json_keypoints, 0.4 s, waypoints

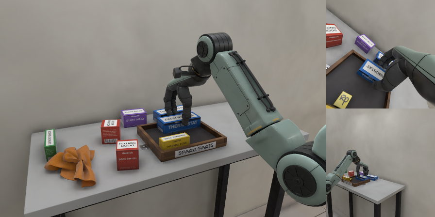R 646 -117 54, 3 -2 -100, 95 -32 3, 60, tips 19 16 149, 31 95 150, 8 95 150, -13 49 80. Camera 186 427 339, 65 -67 -35, -71 -70 1
{"arm": {"points": [642.2, -115.0, 173.5, 607.9, -104.1, 52.2, 683.5, -129.9, 54.8], "thumb": [19.2, 16.3, 148.6], "index": [30.9, 95.1, 149.6], "middle": [8.3, 95.5, 150.0], "ring": [-13.3, 48.6, 79.6]}}

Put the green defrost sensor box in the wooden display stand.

{"arm": {"points": [657.7, -79.5, 203.6, 629.2, -77.8, 82.6, 694.3, -83.8, 84.8], "thumb": [19.2, 25.6, 148.6], "index": [30.9, 87.1, 149.6], "middle": [8.3, 86.2, 150.0], "ring": [-13.3, 48.6, 79.7]}}
